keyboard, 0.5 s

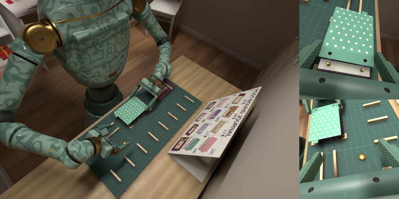R -78 680 303, 54 59 60, 75 -1 -66, 110. L 10 723 512, -55 55 -63, -75 0 66, 103. Base. Camera 780, 7 80 59, 100 -9 0

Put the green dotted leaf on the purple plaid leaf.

L> d5 f1 w6 x8
